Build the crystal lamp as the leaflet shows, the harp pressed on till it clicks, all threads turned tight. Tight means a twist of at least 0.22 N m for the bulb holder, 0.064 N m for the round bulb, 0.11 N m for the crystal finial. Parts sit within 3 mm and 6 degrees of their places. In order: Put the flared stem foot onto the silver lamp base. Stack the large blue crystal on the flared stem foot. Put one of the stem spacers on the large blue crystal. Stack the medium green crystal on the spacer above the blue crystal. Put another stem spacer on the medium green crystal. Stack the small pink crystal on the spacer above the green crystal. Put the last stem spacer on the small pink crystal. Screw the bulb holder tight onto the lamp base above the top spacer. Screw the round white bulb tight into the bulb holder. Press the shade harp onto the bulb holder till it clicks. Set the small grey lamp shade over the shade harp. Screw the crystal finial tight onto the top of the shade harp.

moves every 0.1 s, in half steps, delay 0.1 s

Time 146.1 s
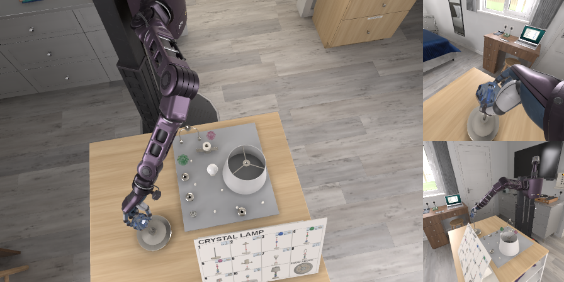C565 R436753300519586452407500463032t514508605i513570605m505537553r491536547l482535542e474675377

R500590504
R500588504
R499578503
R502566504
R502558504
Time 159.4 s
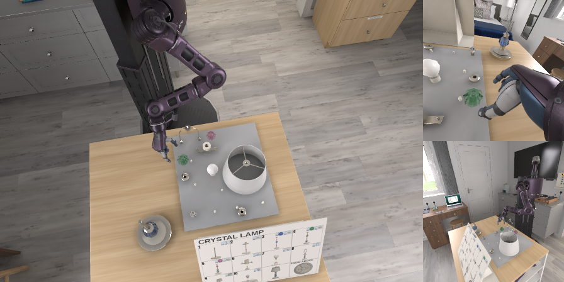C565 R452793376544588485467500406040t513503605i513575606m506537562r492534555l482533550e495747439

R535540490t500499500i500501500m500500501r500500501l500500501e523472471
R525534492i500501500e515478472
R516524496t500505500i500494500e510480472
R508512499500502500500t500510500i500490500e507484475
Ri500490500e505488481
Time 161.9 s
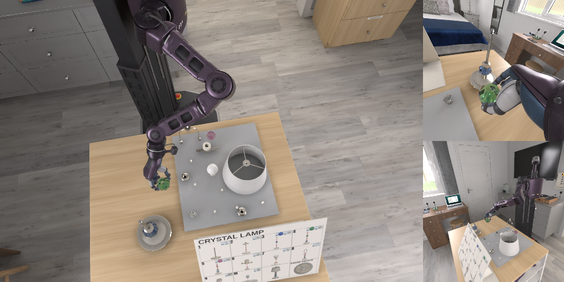C565 R448768335533589468430501429027t512512604i512565605m505538552r492534548l482534543e501703397

R482422423500528500500
R476426425500528500500r500501499
R473432429498526501500
R472440436498524501500
R473448444498520501500
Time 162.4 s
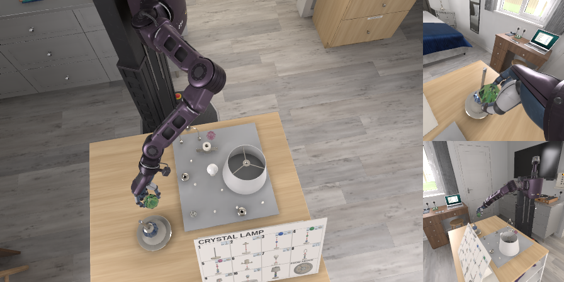C565 R442749314524589461414501448027t512512604i512565605m505538552r491536547l482535543e490676386

R475458450498518501500
R478472457500514500500
R483488468500512500500
R487500479500508500500
hold
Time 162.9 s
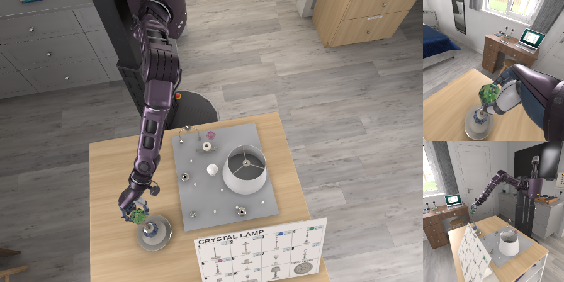C565 R435741301518589458408501462027t512512604i512565605m505538552r491536547l482535543e462658378

R502500499498502501500
R502498504
hold
hold
R502502504
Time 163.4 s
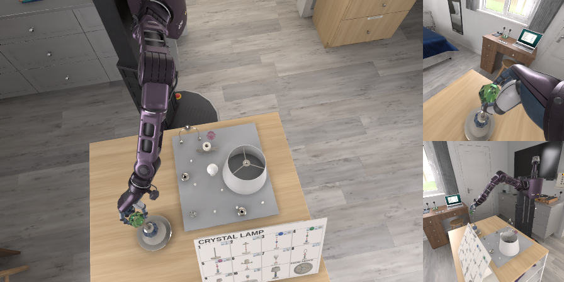C565 R435741299517589457407500464027t512512604i512565605m505538552r491536547l482535543e461659378

R503508503
R503510503
R502510504
R502510504
R502508504
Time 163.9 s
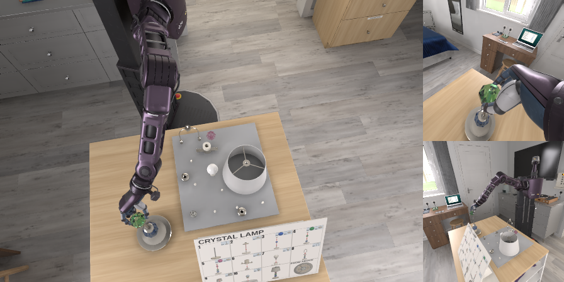C565 R435744299517589457407500464027t512512604i512565605m505538552r491536547l482535543e462661377

R502504504
hold
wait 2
R499498503
R499502503
R499524503
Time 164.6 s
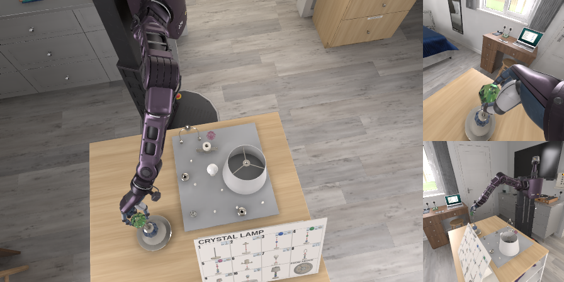C565 R436745299517589457407500464027t512512604i512565605m505538552r491536547l482535543e463662377

R502548504
R502568504
R501578502
R499576503
R500566504
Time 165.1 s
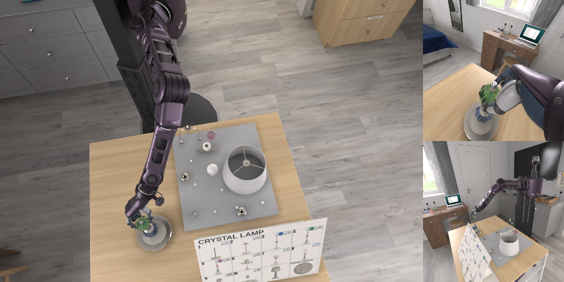C565 R436761299517589457407500464027t512512604i512565605m505538552r491536547l482535543e468675374

R500554504
R500544504
R500532504
R500522504t501513498i502488498
R500512504t500504500i500496500
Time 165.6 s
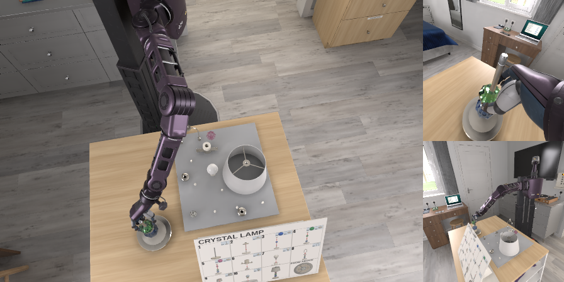C565 R436773299517589457407500464027t512512604i512565605m505538552r491536547l482535543e470689373

R500502504500498500500t500499500i500501500
Rt500497500i500503500
Rt500495500i500505500
Rt500492500i500509500m500499504r500500503l500499503
Rt500494500i500507500m500498506r500499503
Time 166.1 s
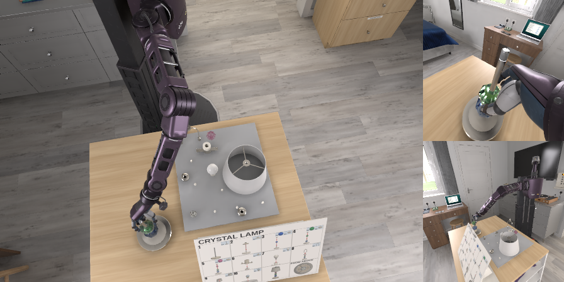C565 R436774300517589457407500463033t512508605i512570605m505538552r491536547l482535543e470691374

R499498503t500497500i500503500m500499506r500498506l501498505
Rt501500500m500500505r500500504l500500503
R495492515m500500504r500500503l500500503
R488480535m500500503r500500502l500500501
R489470558500504500500t500501500m500500502r500499503l501499502
